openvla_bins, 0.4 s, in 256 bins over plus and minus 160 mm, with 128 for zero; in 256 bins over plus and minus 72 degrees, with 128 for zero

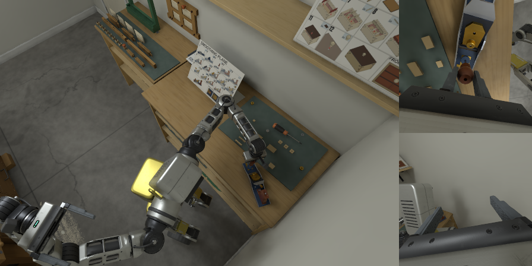R -321 280 601, 93 36 1, -31 82 -48, 110. L 293 158 1268, 7 46 88, -96 26 -6, 35. Base. Camera 1321, -7 -46 -88

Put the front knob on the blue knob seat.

128 128 128 128 128 128 255 130 140 150 128 128 128 59 128 128 128
